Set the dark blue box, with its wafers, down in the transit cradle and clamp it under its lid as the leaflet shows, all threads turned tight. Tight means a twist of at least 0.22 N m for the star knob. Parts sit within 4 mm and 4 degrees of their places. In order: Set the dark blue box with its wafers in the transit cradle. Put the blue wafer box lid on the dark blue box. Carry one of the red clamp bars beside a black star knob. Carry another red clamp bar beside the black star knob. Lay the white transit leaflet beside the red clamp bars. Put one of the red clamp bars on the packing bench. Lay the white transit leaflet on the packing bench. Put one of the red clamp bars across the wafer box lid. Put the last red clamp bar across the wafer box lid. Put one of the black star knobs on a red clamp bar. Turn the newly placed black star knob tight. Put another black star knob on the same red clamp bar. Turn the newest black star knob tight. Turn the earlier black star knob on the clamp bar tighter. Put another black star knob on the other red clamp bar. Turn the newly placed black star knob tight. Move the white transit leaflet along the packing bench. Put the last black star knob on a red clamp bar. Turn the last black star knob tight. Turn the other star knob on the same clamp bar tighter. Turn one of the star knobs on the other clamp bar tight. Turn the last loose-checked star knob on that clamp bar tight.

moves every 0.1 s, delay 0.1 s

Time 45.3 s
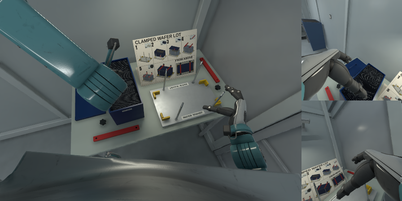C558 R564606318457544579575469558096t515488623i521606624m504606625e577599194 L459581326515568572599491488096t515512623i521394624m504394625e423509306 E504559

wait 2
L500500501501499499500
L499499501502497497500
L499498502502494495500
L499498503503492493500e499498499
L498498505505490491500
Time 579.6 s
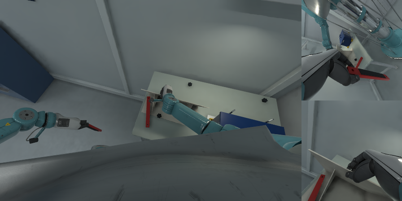C562 R517674353478594526535482592000t516539624i524550624m505554624e564604268 L414656299506593537401502510013t516473624i516436625m507455562e374568233 E492562

R500501499t505523490i496488495m500492497
R499501498t502508497i498496498m500497499
Rt500499500i501500500m500501500
Ri502501500
Rt501499500i502502500m500503500
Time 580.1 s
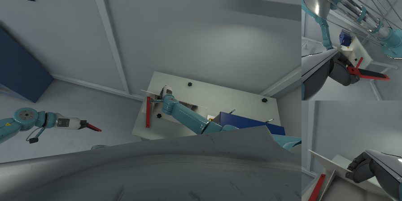C562 R516675352477594526535483592002t516536624i523551624m505555624e564605267 L414656299506593537401502510013t516473624i516436625m507455562e374568233 E492562

Rt501499500i501503500m500503500
Rt501496499i501507500m500506500
R501499500t500489500i500514501m500511501
R500496498t499488500i498514501m499511501
R499492496t499492500i498510501
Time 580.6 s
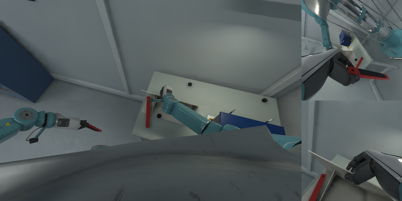C562 R516674352477594525535484592019t516529624i524561624m505564625e564605267 L414656299506593537401502510013t516473624i516436625m507455562e374568233 E492562

R498487493t499498500i498505501
R497484490
R496481488i499501500
R496479487
R496481488
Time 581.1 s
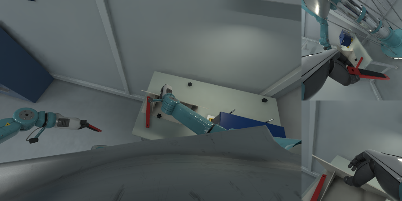C562 R515667348477594525535484592030t515524624i522569626m504569625e568605264 L414656299506593537401502510013t516473624i516436625m507455562e374568233 E492562

R497484490
R498488493
R498492496
hold
hold
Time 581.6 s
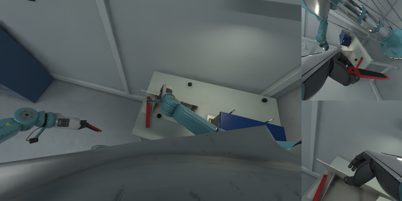C562 R514659344477594525535484592030t515524624i521569625m504569625e570606260 L414656299506593537401502510013t516473624i516436625m507455562e374568233 E492562

hold
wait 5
R501498502502501500500
R503494506504502501500
R506491510507502502500
R510487514510502502500
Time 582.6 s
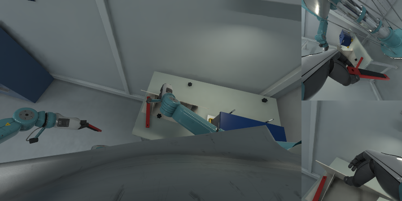C562 R514658345477593528537482591030t515524624i521569625m504569625e570606260 L414656299506593537401502510013t516473624i516436625m507455562e374568233 E492562

R513483517513502502500
R514478520516502502500e504500494
R515474521518502503500e504501493
R516470519519501503500e506501493
R517468518520499502500e508500492
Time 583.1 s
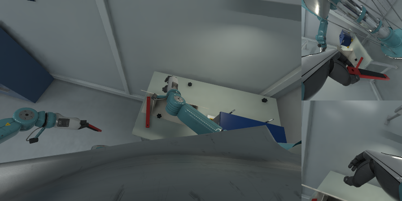C562 R520648355474582551541462583030t515524624i521569625m504569625e573606258 L414656299506593537401502510013t516473624i516436625m507455562e374568233 E492562

R517466516521497501500e508499492
R515466512521494500500e509499491
R513467508519492498500e509499491
R512471504517490496500e510499491
R510476501515489495500e510498491
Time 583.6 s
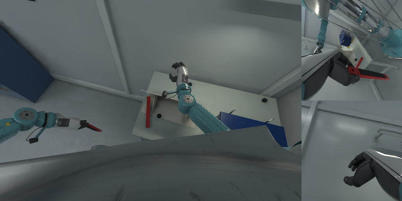C562 R529628364467557575534433566030t515524624i521569625m504569625e579605253 L414656299506593537401502510013t516473624i516436625m507455562e374568233 E492562

R510484497511488493500e511498490
R510491495507487490500e511498490
R512499494503488488500e512497490
R516506493500490486500e512496491
R521513493497492485500e512496491
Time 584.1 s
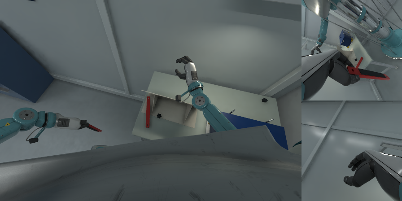C562 R534622362459553574508421560030t515524624i521569625m504569625e584604248 L414656299506593537401502510013t516473624i516436625m507455562e374568233 E492562

R526518493493495484500e512496491
R532521494491498483500
R538522494490501483500e510496491
R543522495489504483500e509496491
R548520495489508484500e508496492
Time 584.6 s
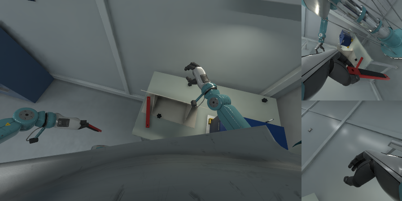C562 R551633358475573564482432571030t515524624i521569625m504569625e591602243 L414656299506593537401502510013t516473624i516436625m507455562e374568233 E492562

R550516495490510485500e507496492
R550512495492511486500e506497493
R548508495493512487500e506497494
R545505495494512488500e505498494
R540501495496511490500e503498495
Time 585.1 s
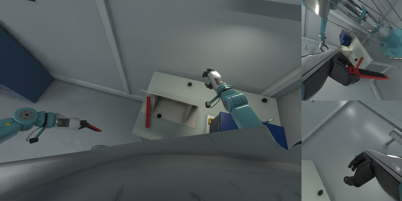C562 R576640356503584554480448583030t515524624i521569625m504569625e594600241 L414656299506593537401502510013t516473624i516436625m507455562e374568233 E492562

R533500495498509492500e503498496
R526499496498508493500e502498497
R519499497499506495500e501499498
R512498498500503497500e500500499
Re500500499
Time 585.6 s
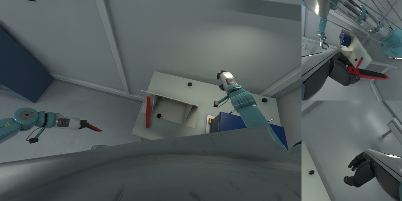C562 R593640354523585548487454588030t515524624i521569625m504569625e596599238 L414656299506593537401502510013t516473624i516436625m507455562e374568233 E492562

R501500500
hold
hold
hold
R500500500500501500500 B499500497
B498499490
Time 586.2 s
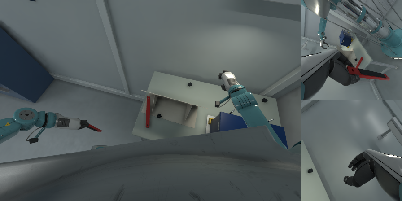C562 R594640353524584548487454588030t515524624i521569625m504569625e596599239 L414656299506593537401502510013t516473624i516436625m507455562e374568233 E492562

B496498481
B495497472
B493497464
B491496456
B490495449
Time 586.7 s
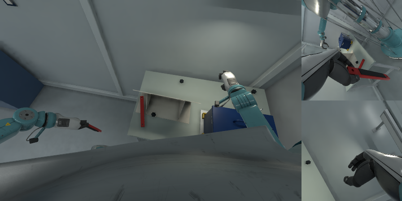C562 R594640353524584548488454588030t515524624i521569625m504569625e595599240 L414656299506593537401502510013t516473624i516436625m507455562e373568231 E492562

B489495442
B488494437
B486494432
B485494427
B485493424
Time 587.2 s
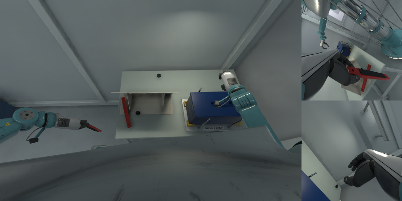C562 R594640353524584548488454588030t515524624i521569625m504569625e595599242 L414656299506593537401502510013t516473624i516436625m507455562e373568229 E492562

B485493421
B484493420
B484493419
B484493419
B484493420
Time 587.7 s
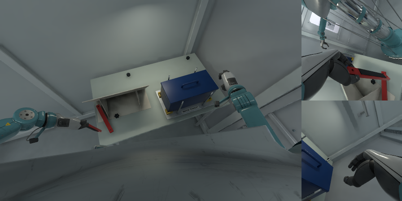C562 R594640353524584548488454588030t515524624i521569625m504569625e595599242 L414656299506593537401502510013t516473624i516436625m507455562e373568229 E492562

B485493422
Lt502483496 B485494426
B486494430
B487494434
B488495440
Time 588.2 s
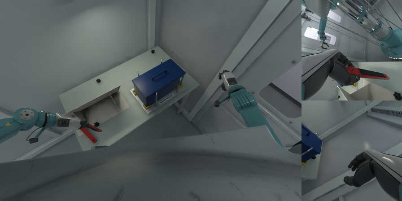C562 R594640353524584548488454588030t515524624i521569625m504569625e595599242 L414656299506593537401502510013t517473624i516436625m507455562e373568230 E492562

B490495446
B491496453
B492496460
B494497468
B496498477
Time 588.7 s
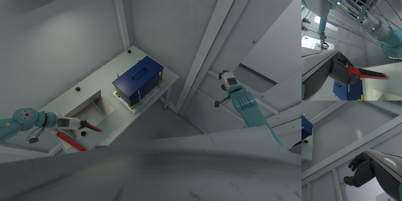C562 R594640353524584548488454588030t515524624i521569625m504569625e595599240 L414656299506593537401502510013t517473625i516436625m507455562e373568231 E492562

B497499486
B499499494
hold
hold
hold
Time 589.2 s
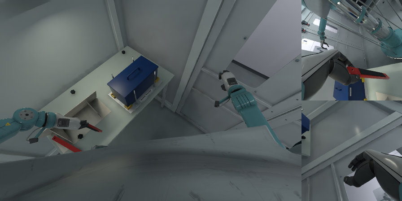C562 R594640353524584548488454588030t515524624i521569625m504569625e595599238 L414656299506593537401502510013t517473625i516436625m507455562e374568233 E492562

hold
hold
hold
Re502502500 L500499500e498500499
R500499500e504504499 Le497501499
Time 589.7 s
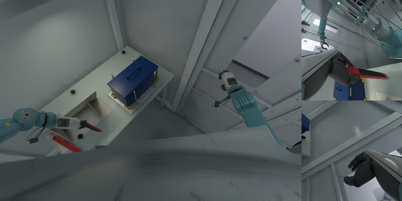C562 R594640354525584548488454588030t515524624i521569625m504569625e596599238 L414655299506593537401502510013t517473625i516436625m507455562e373567233 E492562

Re505506499 Le496502498
Re506507499 L500498500e496503498
Re507509500 Le495503498
Re507510500 Le495504498
Re508512500 Lt500483495e495505497
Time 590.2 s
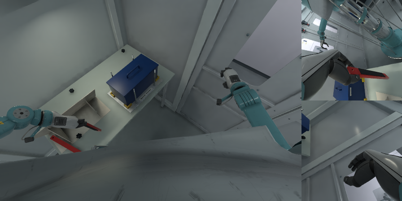C562 R594635353525584548488454588030t515524624i521569625m504569625e598597238 L414650299506593537401502510013t517473625i516436625m507455562e372563232 E492562

Re509513500 Le494506497
Re510514501 Le494507497
Re510514501 Le494507496
Re510514502 Le495507496
Re510514502 Le495507497
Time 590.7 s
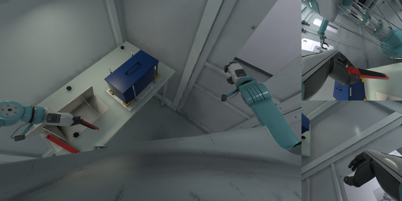C562 R594623353524584548488454588030t515524624i521569625m504569625e604594238 L415638298505593537401502510013t516473625i516436625m507455562e369556229 E492562

Re510514503 Le495507497
Re509514503 Le496507497
Re509514503 Le496507497
Re509514504 Le496508497
Re509514504 Le497508496
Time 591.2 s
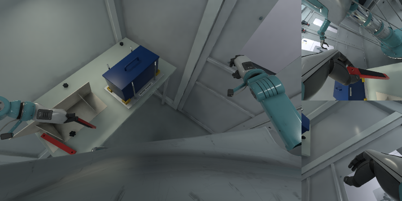C562 R594612352525584548488454588030t515524624i521569625m504569625e609590239 L415627297505593537401502510013t516473625i516436625m507455562e367549226 E492562

Re509513505 Le497508497
Re508513505 Le497508497
Re508513505 Le498508497
Re507512505 L500500500e498507497
Re506509504 Le499506498
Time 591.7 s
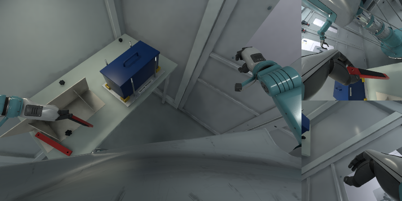C562 R595601350525584548488454588030t515524624i521569625m504569625e613586240 L415616296506593537401502510013t516473625i516436625m507455562e365542223 E492562

R500501500e505507503 Le499504499
Re503506503 Le499503499
hold
Re501503501 Le500502499
hold
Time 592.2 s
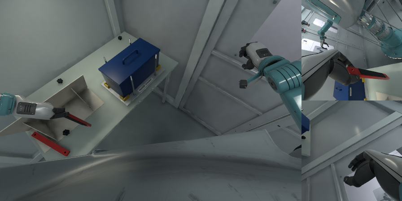C562 R595597350525584548488454588030t515524624i521569625m504569625e615584240 L415612295506593537401502510013t516473625i516436625m507455562e365540222 E492562

hold
L500500500
hold
hold
E501499
E516492
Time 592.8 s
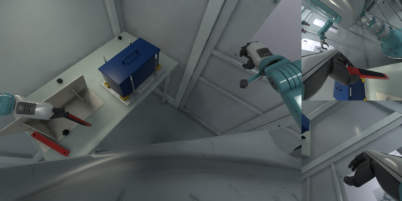C562 R595596349525584548488454588030t515524624i521569625m504569625e615584240 L415612295506593537401502510013t516473625i516436625m507455562e365540222 E492562

E544479
E574466
E590459
E583462
E556474
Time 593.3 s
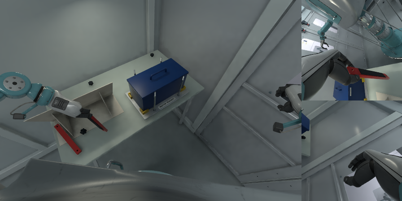C554 R626599313538584538515454587030t515524624i521569625m504569625e612587203 L438615315517593534408502540013t516473625i516436625m507455562e368542261 E510554

hold
hold
hold
hold
hold
hold
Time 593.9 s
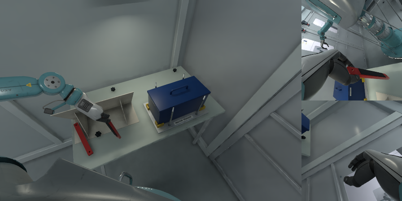C550 R636601293543584532527454584030t515524624i521569625m504569625e607588186 L451616322521593531415502553013t516473625i516436625m507455562e374544278 E518550

L504502504499501501500
L508506508498503502500
L511509512497505502500
L513511514496506503500
L517514516496507504500
